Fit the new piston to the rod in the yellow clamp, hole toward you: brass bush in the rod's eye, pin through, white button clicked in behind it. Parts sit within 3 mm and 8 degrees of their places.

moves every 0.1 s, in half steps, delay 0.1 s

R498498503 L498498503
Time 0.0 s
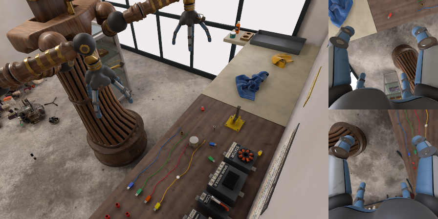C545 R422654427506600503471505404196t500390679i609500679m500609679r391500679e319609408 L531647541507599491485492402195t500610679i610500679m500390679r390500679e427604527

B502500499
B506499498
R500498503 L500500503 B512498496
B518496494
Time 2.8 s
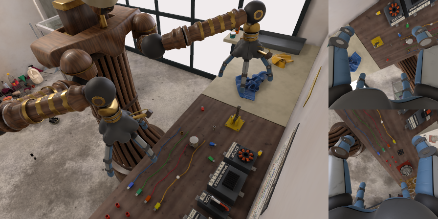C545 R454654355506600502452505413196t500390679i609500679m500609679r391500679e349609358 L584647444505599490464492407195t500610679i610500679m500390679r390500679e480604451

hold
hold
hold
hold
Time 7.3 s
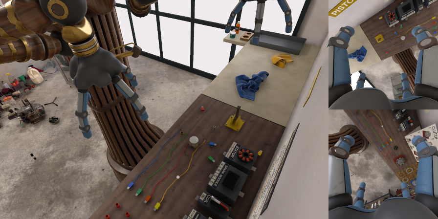C545 R454598355506600502452505413196t500390679i609500679m500609679r391500679e349553358 L585591445506599491466493406195t500610679i610500679m500390679r390500679e480549451

L513500519501494496500e515524493
L515498521502492494500e515526493
L516496522503492492500e513530492
L517498524503492492500e516532492
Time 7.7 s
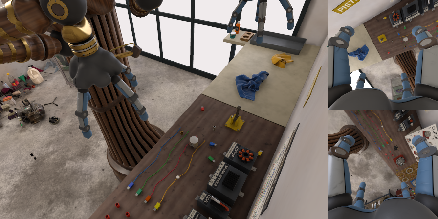C545 R454598355506600502452505413196t500390679i609500679m500609679r391500679e349553358 L588591448510599492471495404195t500610679i610500679m500390679r390500679e482553450

L518496526503490492500e520534492
L520496527504488491500e519540491
L521496530504488491500e520542492
L519494528503490490500e520544492
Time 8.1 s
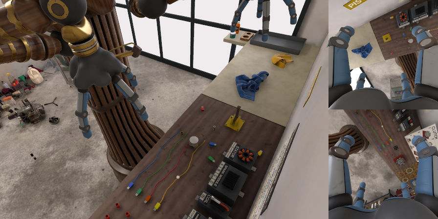C545 R454598355506600502452505413196t500390679i609500679m500609679r391500679e349553358 L593591453517598496478500402195t500610679i610500679m500390679r390500679e485560448

L520494527504490488500e520548492
L520492527505488486500e522552494
L519492528505488486500e521552495
L518490526505490486500e524554498
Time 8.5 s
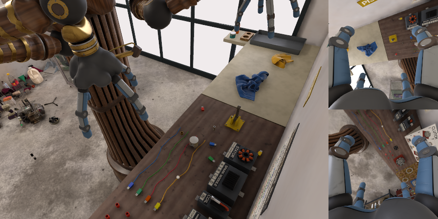C545 R454598355506600502452505413196t500390679i609500679m500609679r391500679e349553358 L598589458526597501487504401195t500610679i610500679m500390679r390500679e489570446

L516490522506490485500e524562498
L515490521507490483500e523564499
L514490518507492483500e523562502
L511490513506494482500e522566504
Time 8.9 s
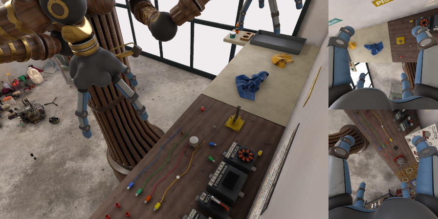C545 R454598355506600502452505413196t500390679i609500679m500609679r391500679e349553358 L602587463537593508496510401195t500610679i610500679m500390679r390500679e493583445

Re505504496 L507490510506494482500e521566505
L505494506507496483500e521566508
L506496502508496481500e522568511
L502500497508498481500e518574513
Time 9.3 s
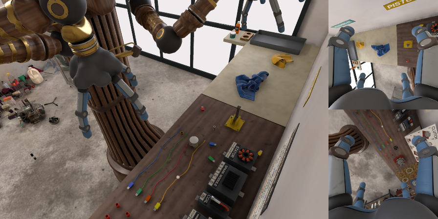C545 R454598355506600502452505413196t500390679i609500679m500609679r391500679e349553358 L604585464548586514502515401195t500610679i610500679m500390679r390500679e497597446

L499502492510500483500e518572516
L497504488510502483500e520572520
L493510483509504484500e516574522
L491514479509504484500e514574525
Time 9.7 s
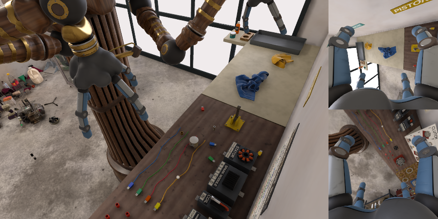C545 R454598355506600502452505413196t500390679i609500679m500609679r391500679e349553358 L605585462560577521505522403195t500610679i610500679m500390679r390500679e501614450

L490520473511506485500e512574528
L487526471511508485500e511574530
L485532467509512487500e510576534
L482538460510514490500e510572537
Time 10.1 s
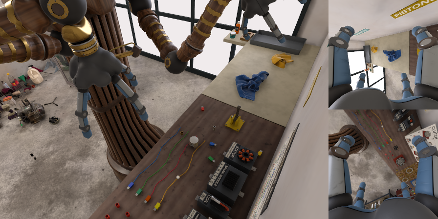C545 R454598355506600502452505413196t500390679i609500679m500609679r391500679e349553358 L603589455570568524504530405195t500610679i610500679m500390679r390500679e503631456

L482544457510516490500e509568539
L481552454509520491500e507570542
L480556453507522493500e508568547
L479562450506526495500e510564551
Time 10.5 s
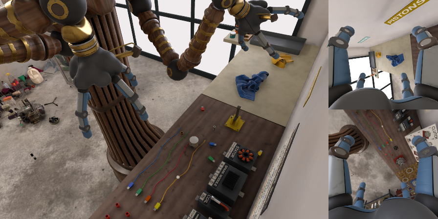C545 R454598355506600502452505413196t500390679i609500679m500609679r391500679e349553358 L599599444578560520495537407195t500610679i610500679m500390679r390500679e505647465

L477568444505532496500e510564554
L473574441503536500500e511562557
L468580442502536504500e511556557
L459584444501536506500e508552557
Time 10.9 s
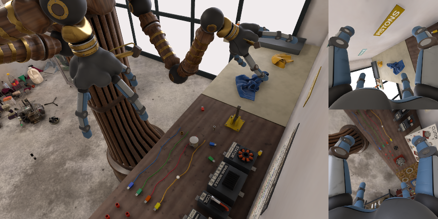C545 R454598355506600502452505413196t500390679i609500679m500609679r391500679e349553358 L594614430582557504476542413195t500610679i610500679m500390679r390500679e507662477

L450586447501538508500e503550557
L441590452502538511500e499546556
L434594458502536514500e496544554
L427594465503536517500e494540553
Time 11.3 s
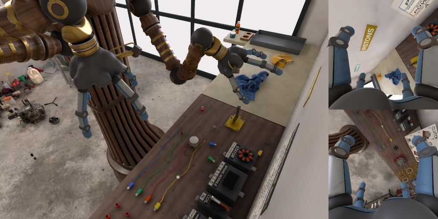C545 R454598355506600502452505413196t500390679i609500679m500609679r391500679e349553358 L583634417578561484451543424195t500610679i610500679m500390679r390500679e508673490

L421594470502534518500e491538550
L416590476503532520500e489534546
L412588481502530521500e488532543
L409582486502530521500e487528542
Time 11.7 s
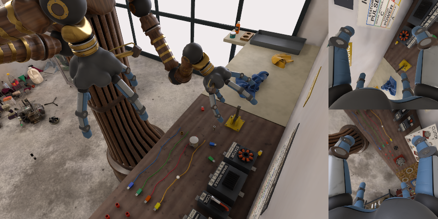C545 R454598355506600502452505413196t500390679i609500679m500609679r391500679e349553358 L564656409563570468429537441195t500610679i610500679m500390679r390500679e505682502

L407576492502528521500e485526538
L406568497502526521500e484522535
L408564500501524523500e484520533
L412556503501522523500e485518528
